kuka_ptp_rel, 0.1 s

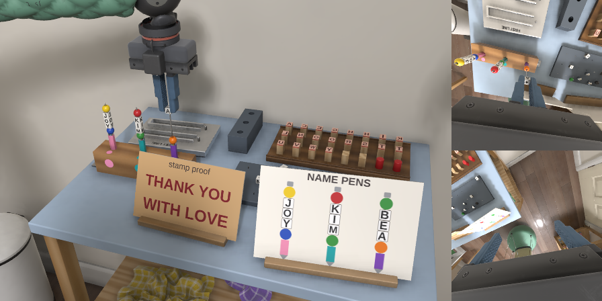R joints 121 50 -96 103 -67 102 -125, 718 -255 328, 0 0 -100, 0 -100 0, 110. L joints 121 55 -114 107 -73 87 -119, 741 317 171, 0 0 -100, 22 -98 0, 11. Torso joints 486. Camera 154 -184 553, 71 46 -54, 52 -85 -3

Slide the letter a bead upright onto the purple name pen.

L: PTP_REL {A1 -0.55, A2 0.13, A3 -0.24, A4 0.26, A5 -0.54, A6 -0.62, A7 0.11}
L: GRIP(0.2)
